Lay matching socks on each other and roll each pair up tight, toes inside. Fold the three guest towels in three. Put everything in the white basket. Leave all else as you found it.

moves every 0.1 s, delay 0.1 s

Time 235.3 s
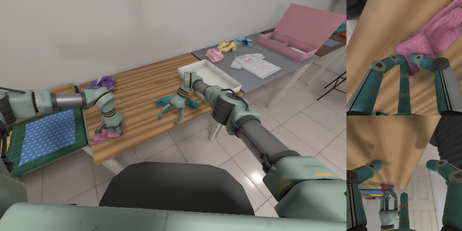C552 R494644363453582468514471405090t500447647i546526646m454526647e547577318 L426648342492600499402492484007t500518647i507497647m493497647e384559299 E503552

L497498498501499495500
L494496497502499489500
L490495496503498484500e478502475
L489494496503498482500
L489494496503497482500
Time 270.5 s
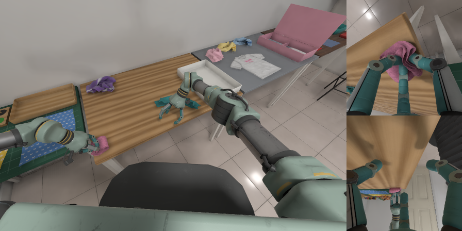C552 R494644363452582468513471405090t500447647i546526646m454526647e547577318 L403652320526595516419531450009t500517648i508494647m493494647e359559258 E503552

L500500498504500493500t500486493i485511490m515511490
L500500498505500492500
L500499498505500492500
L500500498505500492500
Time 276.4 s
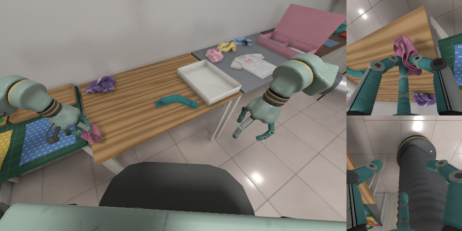C552 R570603315485598490500490400090t500447647i546526646m454526647e634548277 L411614323517598512420521444005t500517647i506495646m495495646e358553260 E503552

hold
R501499500
hold
L500498499
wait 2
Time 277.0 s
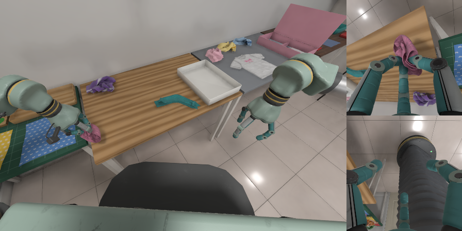C552 R570603315485598490500490400090t500447647i546526646m454526647e634548277 L411614323517598512420521444005t500517647i506495646m495495646e358553260 E503552

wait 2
B502498499
B506493498
B513485495
B520476493
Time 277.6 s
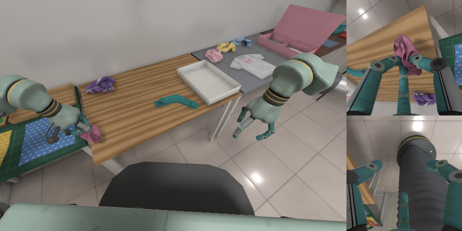C552 R570603315485598491500490400090t500447647i546526646m454526647e635548278 L411614324518598512420521445005t500517647i506495646m495495646e359553261 E503552

B527468490
B533461488
B538455486
B542451484
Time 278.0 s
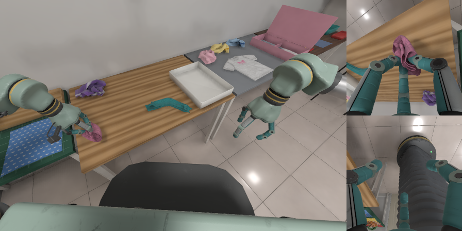C552 R573609314485598490501490400090t500447647i546526646m454526647e638554277 L414620320517598512420521443005t500517647i506495646m495496646e362559257 E503552

B544447483
B546445482
B547443482
B547444482
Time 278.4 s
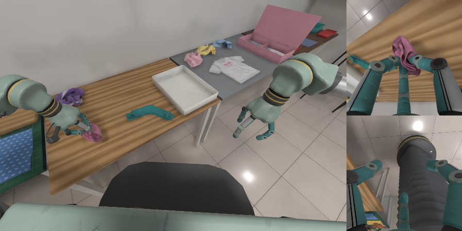C552 R573607319485598490499490400090t500447647i546526646m454526647e637552281 L414617328517598512419521445005t500517647i506495646m495496646e361556265 E503552

B546445483
B543449484
B540453485
B535459486
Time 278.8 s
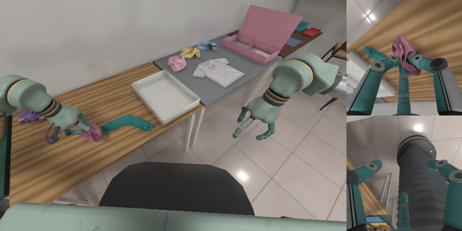C552 R573606317485598490500490400090t500447647i546526646m454526647e636550279 L413615325517598512419521445005t500517647i505495646m495496646e360554262 E503552

B530465489
B523472491
B516480494
B509489496
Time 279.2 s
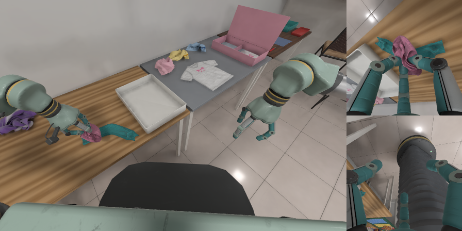C552 R570605316485598490501490401090t500447647i546526646m454526647e634549278 L411615322517598512420521444005t500517647i505495646m495496646e358554257 E503552

hold
hold
hold
hold
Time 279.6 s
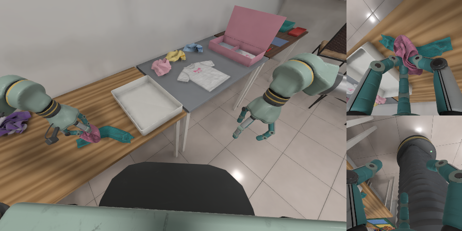C552 R565604315485598490501490400090t500447647i546526646m454526647e630549279 L406614321517598512420521443005t500517647i505495646m495496646e354553257 E503552

R502501501500500500500 L502499501
hold
hold
hold
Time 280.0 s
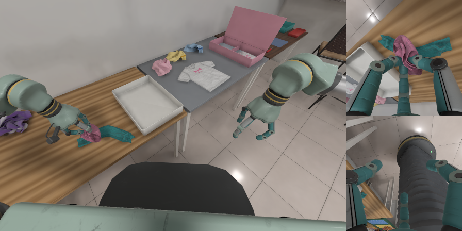C553 R569607314485598490499490400090t500447647i546526646m454526647e633551276 L409617323517598512419521445005t500517647i505495646m495496646e357556260 E503552

hold
hold
hold
L505498503
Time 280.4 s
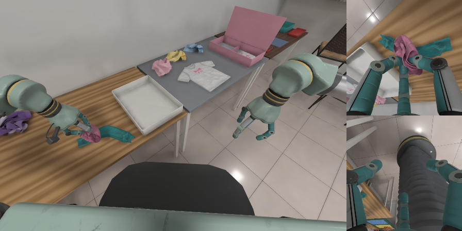C551 R566605316485598490501490400090t500447647i546526646m454526647e631549279 L407615322517598512420521443005t500517647i505495646m495496646e355554258 E503552

L510498507499500501500
L516498513
L520498517499499502500
L524498521499499503500
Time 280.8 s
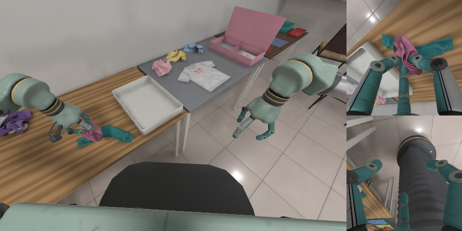C553 R569607314485598491499490400090t500447647i546526646m454526647e633551276 L411617324517598511419520445005t500517647i505495646m495496646e357557263 E503552

L528497523498499503500
L530497525498499503500
L530498526498499503500
L530498525498498503500
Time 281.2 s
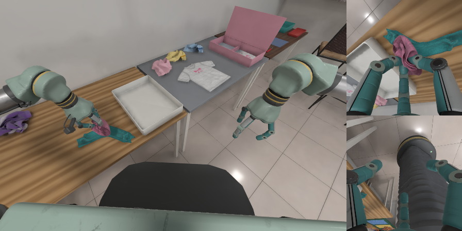C552 R566605316485598490501490400090t500447647i546526646m454526647e631549279 L416614331514599510420517442005t500517647i505495646m495496646e360558273 E503552

L530498525498498503500
L530498525
L530498525499499503500
L530498525499499503500
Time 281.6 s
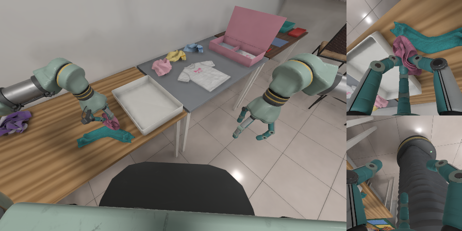C552 R566605316485598490501490400090t500447647i546526646m454526647e631549279 L425614339511599508421513440005t500517647i505495646m495496646e367560286 E503552

L530499524498499503500
L531499525498499503500
L531500524498499503500
L532501526
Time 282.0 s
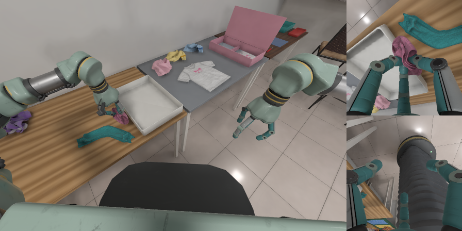C552 R566605316485598490501490400090t500447647i546526646m454526647e631549279 L434614347508600506421510439005t500517647i505496646m495496646e376561298 E503552

L533503527499499502500
L534506528499499502500
L534508528498498503500
L534510528
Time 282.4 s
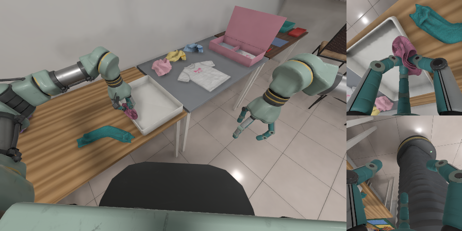C552 R566605316485598490501490400090t500447647i546526646m454526647e631549279 L444615355505600504421507438005t500517647i505496646m495496646e387561308 E503552

L532512526498499503500
L529514523499499502500
L526516520499499502500
L521517516499499502500
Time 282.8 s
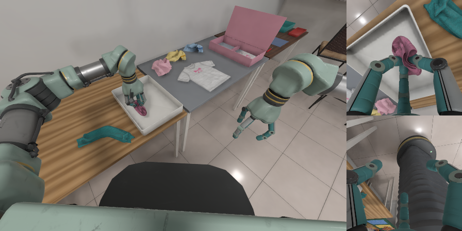C552 R566605316485598490501490400090t500447647i546526646m454526647e631549279 L454619364502600502422503437005t500517647i505496646m495496646e400562316 E503552

L516518512499499502500
L509513507499499502500
hold
hold
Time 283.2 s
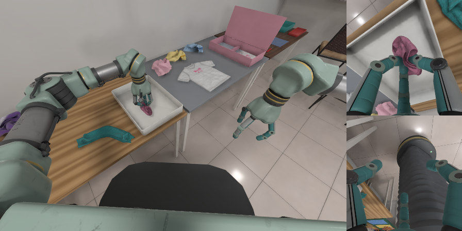C552 R566605316485598490501490400090t500447647i546526646m454526647e630549279 L460625369500600500423500436005t500517647i505496646m495496646e408565320 E503552

hold
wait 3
L499499500
hold
hold
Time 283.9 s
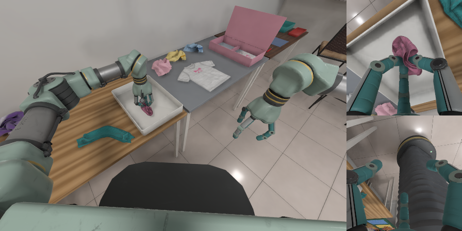C552 R566605316485598490501490400090t500447647i546526646m454526647e631549279 L460625369499600500423500436005t500517647i505496646m495496646e409565320 E503552

hold
hold
L501509500499500500500
L503519501498499501500
L504529502
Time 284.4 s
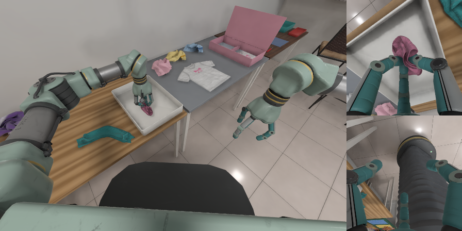C552 R566605316485598490501490400090t500447647i546526646m454526647e631549279 L460626369500600500423500436005t500517647i505496646m495496646e409565320 E503552

L504533502
L503530502499499501500
L501525500
L499517499499499502500
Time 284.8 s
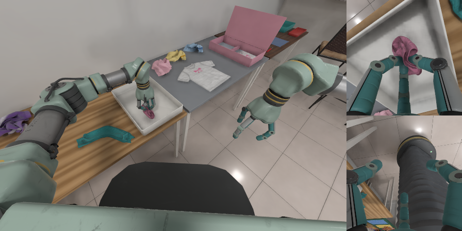C552 R566605316485598490501490400090t500447647i546526646m454526647e630549279 L462635370499600498424497435005t500517647i505496646m495496646e413571321 E503552

L498511498
L498507497498500503500
L497506497498500503500
L496507496497500504500
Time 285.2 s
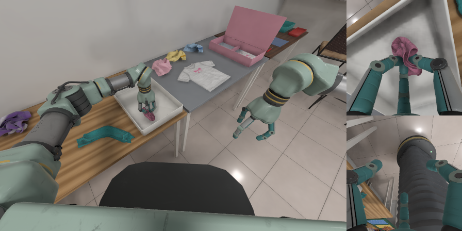C552 R566605316485598490501490400090t500447647i546526646m454526647e631549279 L461640370497600497424495435005t500517647i505496646m495496646e415573321 E503552

L495507496497500504500
L494508495496500505500
L494508495496500505500
L494508494496500505500
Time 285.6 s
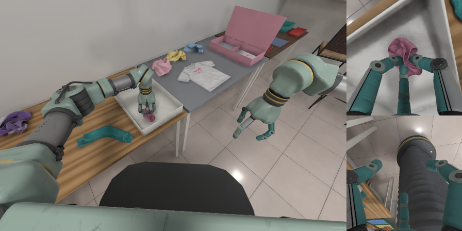C552 R566605316485598490501490400090t500447647i546526646m454526647e630549279 L460643369493599493425490435005t500517647i505496646m495496646e418573321 E503552

L494507494496500504500
L493507494496500505500
L493507494496500505500
L494506494496500505500
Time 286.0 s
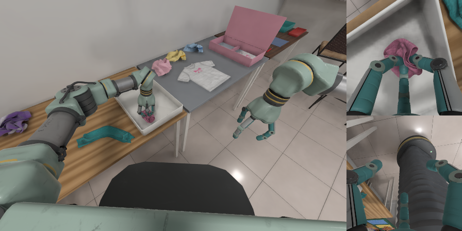C552 R566605316485598490501490400090t500447647i546526646m454526647e630549279 L458646368488599489425483436005t500517647i505496646m495496646e420574322 E503552

L493506494496500505500
L493506494496500505500
L492506493496500505500
L493505493496500505500
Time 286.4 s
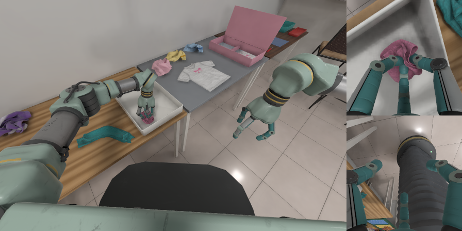C552 R566605316485598490501490400090t500447647i546526646m454526647e630549279 L456648366482597484426476437005t500517647i505496646m495496646e422574322 E503552

L493505493496500505500
L494504494496500504500
L495503495497500503500
L496501496498500502500
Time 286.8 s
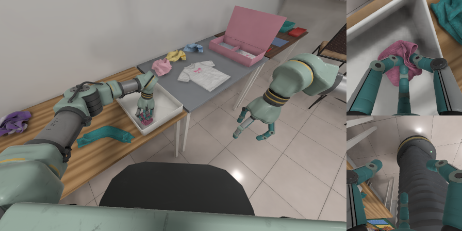C552 R566605316485598490501490400090t500447647i546526646m454526647e630549279 L454650364477595480428470438005t500517647i505496646m495496646e425574323 E503552

hold
hold
hold
hold
hold
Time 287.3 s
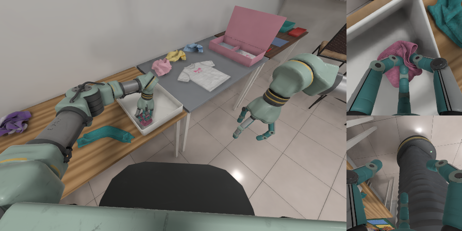C552 R566605316485598490501490400090t500447647i546526646m454526647e630549279 L454650364476595479428467438005t500517647i505496645m495496646e425574323 E503552

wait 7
L498499498
L496500497499500501500
L495500496499500502500
L494501495
L494501495499500502500
L494501495
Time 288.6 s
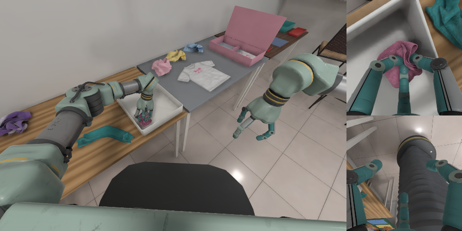C552 R566605316485598490501490400090t500447647i546526646m454526647e630549279 L452651363474594478429466439005t500518647i505496645m495497646e425574323 E503552

L495500495499500501500
L497500497499500501500
hold
hold
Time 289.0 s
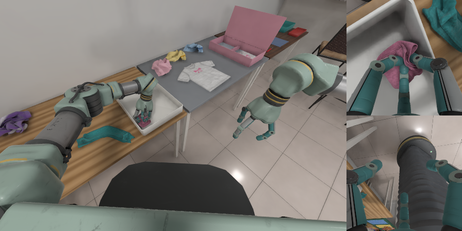C552 R566605316485598490501490400090t500447647i546526646m454526647e630549279 L451651362473593477429464439005t500518647i505496645m495497646e425574323 E503552

L499499498
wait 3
L499499499t500487494i489507493m511507492
L500499500t500496496i500501497m500500497
Lt500507499i514493501m486492501
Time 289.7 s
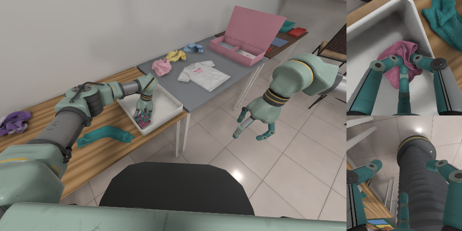C552 R566605316485598490501490400090t500447647i546526646m454526647e630549279 L451651362473593477429464439005t500518647i505496645m495497646e425574323 E503552

L501498500t500511499i520489501m480489501
L501497500t500511500i521489502m479489502
L501497500i518490502m481490502
L501497500t500502500i508496501m486492501
